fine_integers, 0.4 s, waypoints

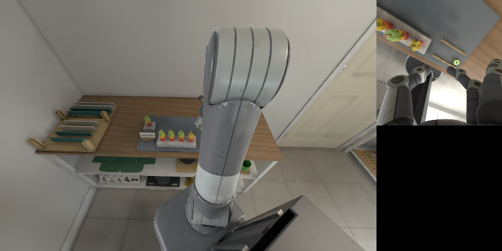R 381 -262 185, 0 0 -100, -13 -99 0, 37, tips 0 -31 175, 30 118 162, 0 29 178, -30 124 158. Base. Head -33 49. Camera 5 114 789, 55 -36 -75, -55 -84 0
38140,-26242,18506,-31314,1985,-7,3667,0,-3128,17538,3034,11847,16243,0,2869,17789,-3034,12351,15769,0,0,0,-5782,8539

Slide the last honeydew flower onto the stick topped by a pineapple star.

34160,-32472,16026,-30635,6832,-17,3633,0,-3153,17533,3034,12463,15755,0,2883,17783,-3034,12363,15791,51,0,-2,-5766,8543
